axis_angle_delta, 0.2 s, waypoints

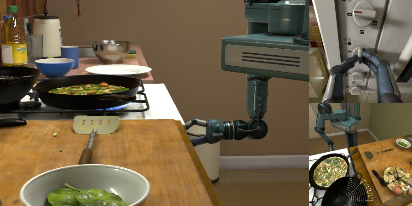R 395 14 812, 69 73 -4, 7 -12 -99, 7, tips 0 -11 122, 10 10 124, -10 9 123. Camera -444 1058 1212, 66 -72 -22, -73 -68 1

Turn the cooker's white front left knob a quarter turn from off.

position: -0.7 -0.6 0.1; rotation: 0.70 0.63 0.33 0.3; gripper: 1.2; thumb: 0.0 -0.3 -0.1; index: 0.0 0.3 -0.1; middle: 0.0 0.3 -0.1
